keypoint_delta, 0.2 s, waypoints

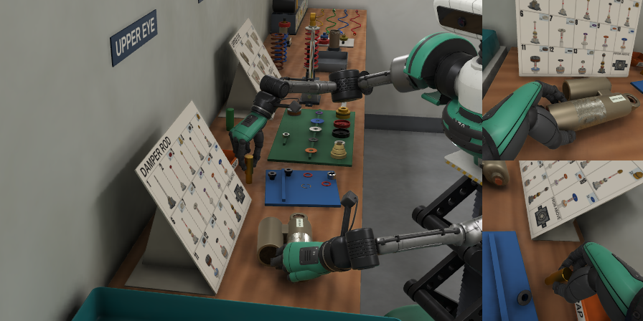R 18 712 1606, 0 100 0, -77 0 -64, 10, tips 15 29 124, 15 62 125, 7 45 62, -10 42 56, -22 42 51. L 120 737 1159, 4 70 71, 100 0 -7, 49, tips 14 -12 124, 24 -77 125, 5 -76 125, -10 -40 58, -21 -40 53. Base. Camera 767, 0 40 92, 100 0 0

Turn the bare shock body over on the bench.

R500502500493499494508499506t502518494i502483494m500500500r500500500l500500500 L512502501477496508506497501t505457487i498524495m500522493r500499499l500499499 B500500500
